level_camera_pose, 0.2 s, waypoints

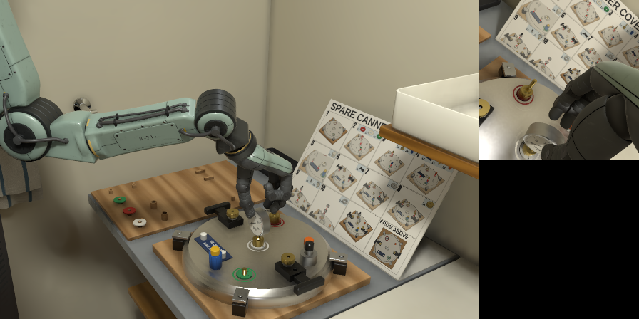R 58 544 974, 0 100 0, 83 0 56, 33, tips 19 30 148, 31 82 150, 8 82 150, -13 49 79. Base. Camera 696, 1 41 91, 100 -3 0
R514636493500600500583500556033t500500500i500500500m500500500r500500500 B500500500

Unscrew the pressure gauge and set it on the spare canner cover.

R514639493500600500583500555033
